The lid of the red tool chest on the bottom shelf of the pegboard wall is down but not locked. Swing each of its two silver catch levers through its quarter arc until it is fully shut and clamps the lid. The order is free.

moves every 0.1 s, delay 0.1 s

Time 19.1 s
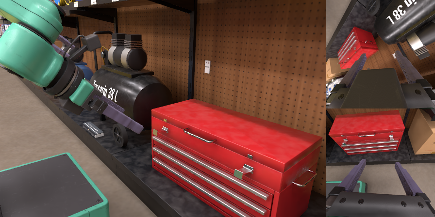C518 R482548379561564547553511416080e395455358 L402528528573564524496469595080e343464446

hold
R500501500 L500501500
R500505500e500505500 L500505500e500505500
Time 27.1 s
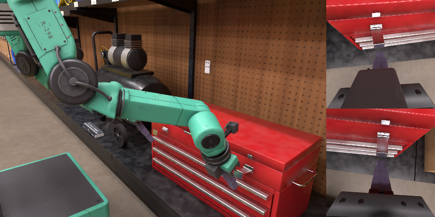C518 R548606401542584535564500423000e454527378 L489606471551583523557487419000e390530469

R506495506 L507496506
R504489504e502499497 L504489503
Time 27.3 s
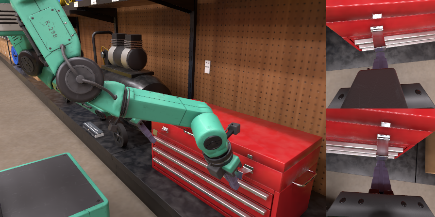C518 R550607403542584535564500423000e456526380 L491606473551583523557487419000e393529469

R502485503 L501486502
R501483501 L501483502
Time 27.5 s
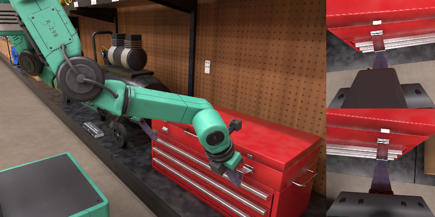C518 R551605403542584535564500423000e457526380 L492605473551583522557487419000e393529469

R503480503 L503481503
R506479504 L506480505
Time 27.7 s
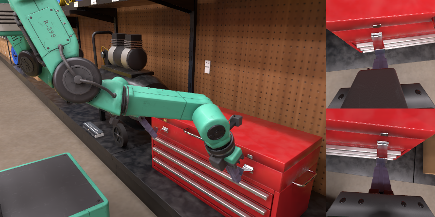C518 R551601403542584535564500423000e455527379 L492600473551583522557487419000e392529470

R508481507 L508482507
R509483508 L509484508
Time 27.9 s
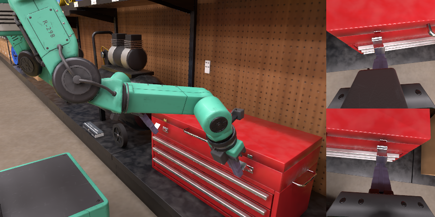C518 R552597404542584535564500423000e455527378 L493597474551583522557487419000e392529470

R509487508 L509487508
R508490507 L508490507
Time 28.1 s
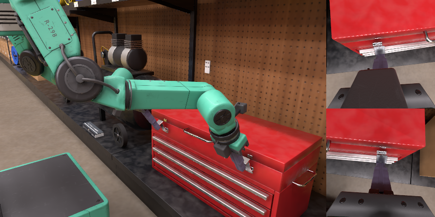C518 R553594406542584535564500423000e456526379 L494594476551583522557487419000e393529471

R507492506 L507492506
R505494505 L506494505
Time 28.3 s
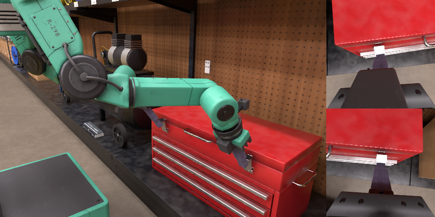C518 R555592407542584535564500423000e458526380 L496592477551583522557487419000e394528472

R504496504 L504496504
R503497503 L503497504
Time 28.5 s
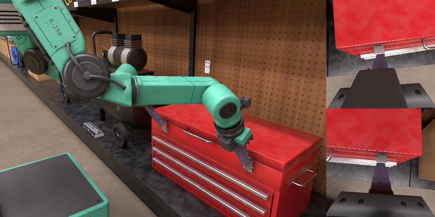C518 R557591409542584535564500423000e459525381 L498591478551583522557487419000e395528472

R502497502 L502498503
R502497502
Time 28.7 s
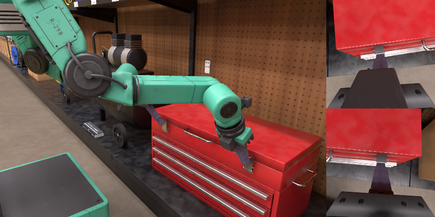C518 R557591409541584535564500423000e460525381 L498591479551583522557487419000e396527472

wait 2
R498496499 L498497500
R494495496500500499540 L494495496501500499540
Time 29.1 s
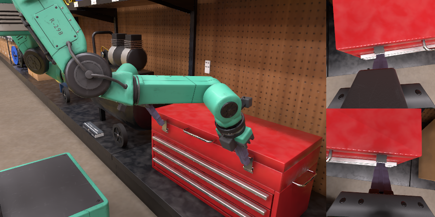C518 R557591409541584535564500423000e460525381 L498591479551583522557487419000e396527472

R488489490500500500540 L488490491501500499540
R482484486500500500540 L483484486500500500540
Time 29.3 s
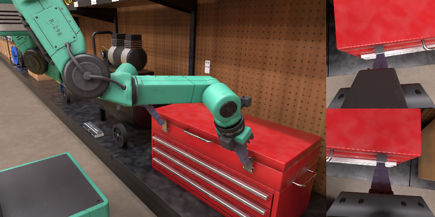C518 R556590408542584535564500423000e459525381 L497590478551583522557487419000e395528472

R481475485500500500540 L481475485500500500540e482506501
R483469486500500500540 L482469487500500500540
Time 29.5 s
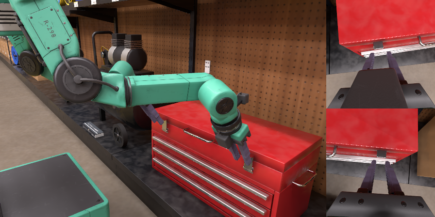C518 R553587405542584535564500423039e454527378 L494587475551583522557487419040e391529471

R487470490500500500531e488501486 L486471490
R491476494 L491476493
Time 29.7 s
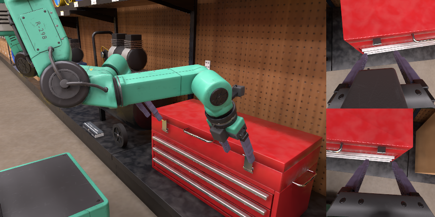C518 R549581402542584535564500423078e450528375 L490580472552583522557487419080e387530472

R496486497 L496486497
R499494499 L499495499
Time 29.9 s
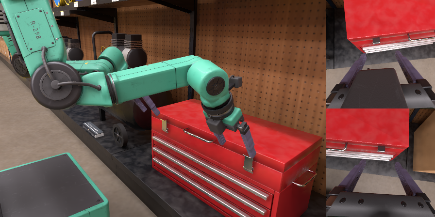C518 R547575401542584535564500423080e448528372 L488575471552583522556487419080e386531471

hold
hold
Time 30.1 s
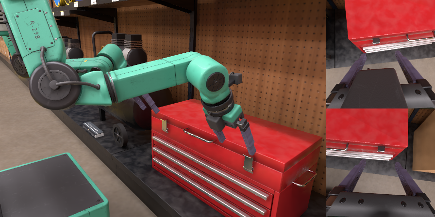C518 R547574400542584535564500423080e448528372 L488574471551583522557487419080e386531471

L499499500
hold
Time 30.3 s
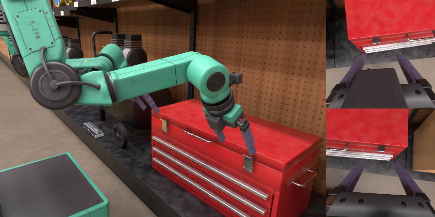C518 R547574400542584535564500423080e448528372 L488574470551583522557487419080e386531471

hold
hold
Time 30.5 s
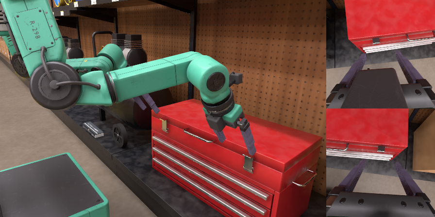C518 R547574400542584535564500423080e448528372 L488574470551583522557487419080e386531471

hold
hold
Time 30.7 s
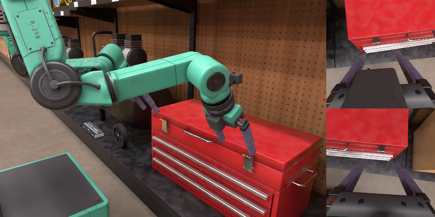C518 R547574400542584535564500423080e448528372 L488574470551583522557487419080e386531471

hold
hold
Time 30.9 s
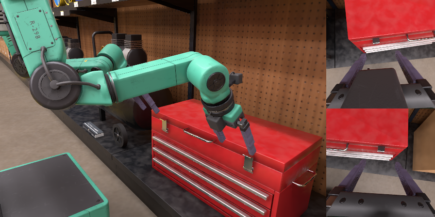C518 R547574400542584535564500423080e448528372 L488574470551583522557487419080e386531471

done
